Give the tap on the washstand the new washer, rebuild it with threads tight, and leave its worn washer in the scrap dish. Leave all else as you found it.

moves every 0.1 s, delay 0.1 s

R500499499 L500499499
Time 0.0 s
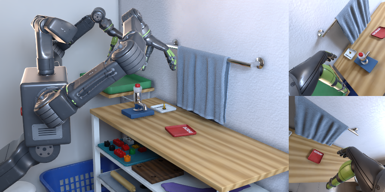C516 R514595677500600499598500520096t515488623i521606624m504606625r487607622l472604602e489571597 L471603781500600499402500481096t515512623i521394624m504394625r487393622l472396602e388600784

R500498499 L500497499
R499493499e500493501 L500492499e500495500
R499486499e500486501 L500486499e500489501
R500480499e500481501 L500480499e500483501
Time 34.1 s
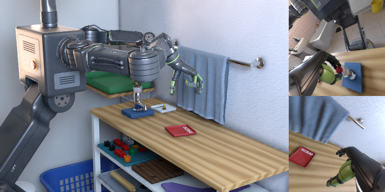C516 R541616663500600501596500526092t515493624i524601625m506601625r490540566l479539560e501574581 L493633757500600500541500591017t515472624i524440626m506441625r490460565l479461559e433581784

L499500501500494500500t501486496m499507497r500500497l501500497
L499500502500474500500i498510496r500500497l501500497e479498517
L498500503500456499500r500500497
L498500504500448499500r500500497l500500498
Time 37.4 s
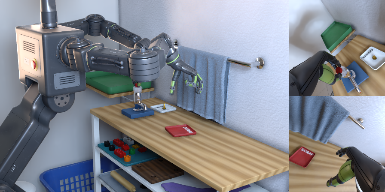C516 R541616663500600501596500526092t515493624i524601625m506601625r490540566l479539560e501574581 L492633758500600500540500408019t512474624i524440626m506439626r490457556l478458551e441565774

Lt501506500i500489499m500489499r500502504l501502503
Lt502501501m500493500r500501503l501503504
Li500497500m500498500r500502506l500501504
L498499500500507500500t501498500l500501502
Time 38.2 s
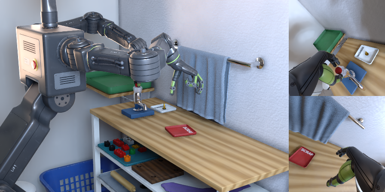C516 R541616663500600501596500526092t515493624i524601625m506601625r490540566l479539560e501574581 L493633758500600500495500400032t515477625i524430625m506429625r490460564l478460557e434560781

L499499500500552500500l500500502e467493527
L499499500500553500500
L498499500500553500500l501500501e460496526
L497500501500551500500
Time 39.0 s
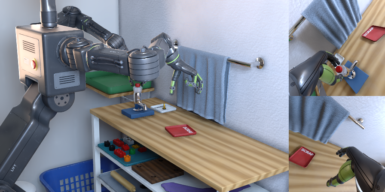C516 R541616663500600500596500526092t515493624i524601625m506601625r490540566l479539560e500574581 L492633758499600501400499498032t515477625i524430625m507429625r490459566l479461559e408556797

L499499502499528500500
L500499502500528500500e496513505
L500500501500529500500e495532509
L498500501500530500500e498543508
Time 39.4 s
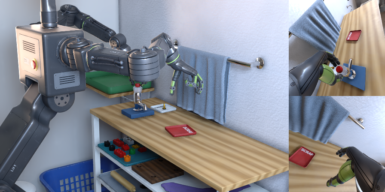C516 R541616663500600501596500526092t515493624i524601625m506601625r490540566l479539560e500574581 L493633758500600500408500540032t515477625i524430625m507429625r490459566l479461559e406562799

L498500500500531500500e502543504
Re500501500 L498500500500537500500e511545498
L498500499500546501500
L498500500500552500500
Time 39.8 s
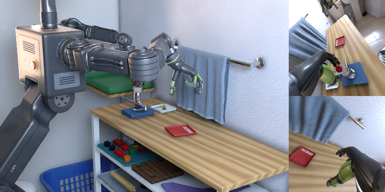C516 R541616663500600501596500526092t515493624i524601625m506601625r490540566l479539560e500574581 L492633758499600500440500580032t515477625i524430625m507429625r490459566l479461559e410579798

L499499499500553500500
L499499499500553500500
L499499500501553500500e546494468
L498498500501540500500
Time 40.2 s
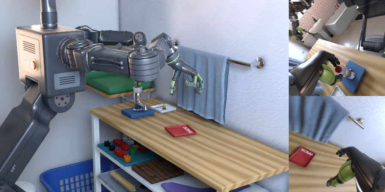C516 R541616663500600500596500526092t515493624i524601625m506601625r490540566l479539560e500574581 L492633758500600499515501599032t515477625i524430625m507429625r490459566l479461559e428582788

L498497501501519500500
L498499502
hold
hold
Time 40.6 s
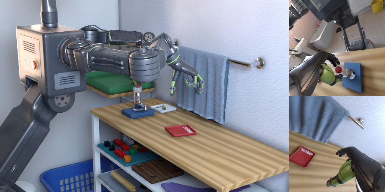C516 R541616663500600500596500526092t515493624i524601625m506601625r490540566l479539560e501574581 L492633758500600499540500591032t515477625i524430625m507429625r490459566l479461559e432581785

hold
Lt500494500i500505500m500504500
hold
Lt500494500i500505500m500504500
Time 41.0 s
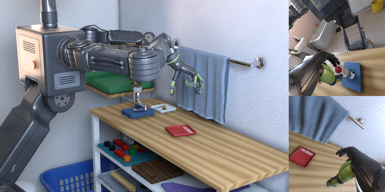C516 R541616663500600501596500526092t515493624i524601625m506601625r490540566l479539560e500574581 L492633758500600500540500592027t515474625i524432625m507431625r490459566l479461559e432581784

Lt500495500i500505500m500504500
Lt500495500i500505500m500504500
Lt500500499i500505500m500504500
Lt500496498i499502499m500501499
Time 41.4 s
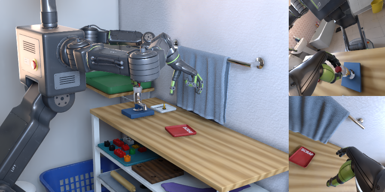C516 R541616663500600501596500526092t515493624i524601625m506601625r490540566l479539560e500574581 L492633758500600500540500592019t515471625i524438626m507436625r490459566l479461559e432581784

Lt501490497i499504498m499503498r500500498l500500499
Lt501484496i498506498m499505498r500500497l500500497
Lm499506498
L499499500500495500500m500506498r500500497l501500498
L499499499500476500500t501487496i499507498r500500497l501499498e481499515
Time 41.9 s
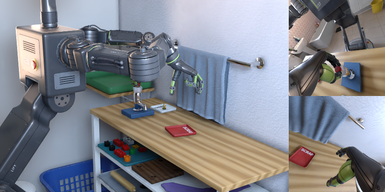C516 R541616663500600500596500526092t515493624i524601625m506601625r490540566l479539560e501574581 L492633758500600500539500592016t515468624i523437626m506435625r490459563l479460557e431581785

L499500500500457499500l501499498
L500499500500449499500t500487496r500500497l500500498
L500499501500447499500l500500498e459493525
L501499501500448499500r499500497l500500498
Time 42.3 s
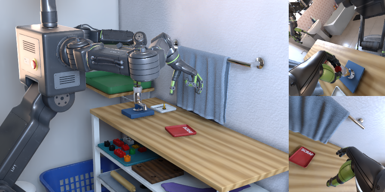C516 R541616663500600501596500526092t515493624i524601625m506601625r490540566l479539560e500574581 L492633758499600501478499598016t516468624i524437626m506436625r491460560l479460554e415580796

L501499501500450498500e468481515
L501499501500456498500r500499498l500499498
L501498502500463499500e486473504
L501498502500466499500
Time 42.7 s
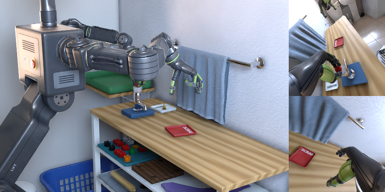C516 R541616663500600501596500526092t515493624i524601625m506601625r490540566l479539560e501573581 L492633758500600500421500561016t516468624i524438626m506436625r490459557l479459552e405570800

L501498502500467499500t499487496r499499499e498484499
L501498502501467499500e500498500
L501499502501467500500
L501498502501464500500
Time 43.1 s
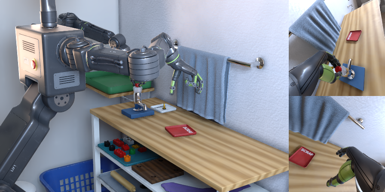C516 R541616663500600501596500526092t515493624i524601625m506601625r490540566l479539560e501573581 L492633757499600499401500516016t515468624i524438625m506436625r490458556l478459551e404567800

L501498502501459499500
L501498502501454499500e528501488
L501498503501450500500
L501498503501447500500e542499477
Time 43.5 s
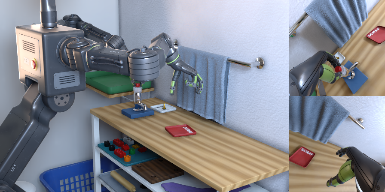C516 R541616663500600500596500526092t515493624i524601625m506601625r490540566l479539560e501573581 L492633757500600499410499455016t515468624i524438625m506436625r490458556l478459551e415568796

L501497503501446500500
L500497503502446500500e541503471
L499498502502446500500e539499468
L499498502501446500500e535493467
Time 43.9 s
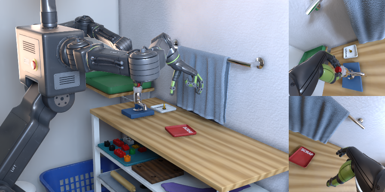C516 R541616663500600500597500526092t515493624i524601625m506601625r490540566l479539560e501574581 L493633758501600499469499405016t514469624i524439625m506436625r490458556l478459551e432569784

L499497502501447501500e530488467
L498497502501455501500e523489472
L498497501501475500500
L498497501500492500500
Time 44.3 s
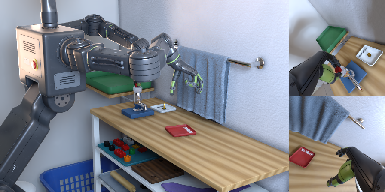C516 R541616663500600501596500526092t515493624i524601625m506601625r490540566l479539560e501573581 L493633758500600500537500407016t513469624i524439625m506436625r490458556l478459551e441565774

hold
hold
Lt502491498i500503499m500503499r500499500
Lt500498500i500501500m500501500r500499500
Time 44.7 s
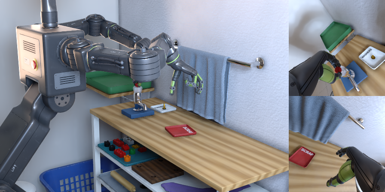C516 R541616663500600501596500526092t515493624i524601625m506601625r490540566l479539560e501574581 L493633758500600500539500408017t514469624i524439625m506436625r490458556l478459551e441566774

Lt500502500i500498500m500498500r500501500
Lt500503500i500496500m500496500r500501500
Lt500506500i500491500m500493500r500501501l500501501
Lt501506499m500496500r500501504l501502503
Lt501504499l500502505
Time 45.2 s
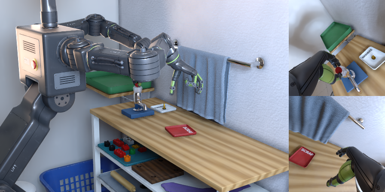C516 R541616663500600501596500526092t515493624i524601625m506601625r490540566l479539560e501574581 L493632758500600500539500408028t513475625i524433625m506430625r490459557l478459552e441565774

Lt501501500r500501506
L499499500500508500500l500500502
L499499500500528500500r500500504l501500502
L499499500500545500500r500500502e481484518
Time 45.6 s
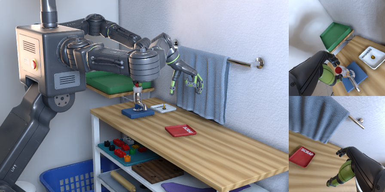C516 R541616663500600501596500526092t515493624i524601625m506601625r490540566l479539560e501574581 L493632758500600500530500405032t514477624i524430625m506430625r490460563l478461556e439564776

L498499500500552500500r500500502l501500502
L498499500500553500500l500500502
L498499500500553500500e466492527
L498499500500552500500
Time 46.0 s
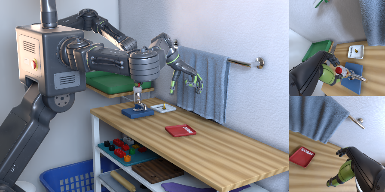C516 R541616663500600501596500526092t515493624i524601625m506601625r490540566l479539560e501574581 L493633758500600500454500411032t514477625i524430625m506430625r490460566l479461559e426559787

L498499500500552500500e461498525
L498500501500551500500
L499499501499549500500
L498499501499546501500e476491509
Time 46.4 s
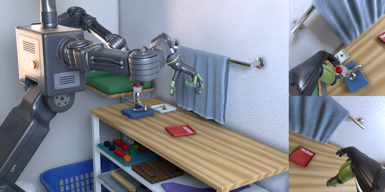C516 R541616663500600501596500526092t515493624i524601625m506601625r490540566l479539560e501574581 L492633758500600501405500468032t514477625i524430625m506430625r490460566l478461559e410559796

L499499502500539500500
L500499502500531499500
L500500501499528500500
L500499501500528500500e496519506
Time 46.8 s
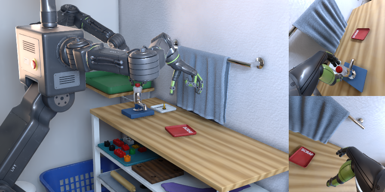C516 R541616663500600501596500526092t515493624i524601625m506601625r490540566l479539560e500574581 L492633758500600500403499523032t514477625i524430625m506430625r490460566l478461559e406556797

L499499501500530500500e495536509
L498500501500531500500e499546507
L498500500500533500500e504546503
L498500500500540500500e516540495
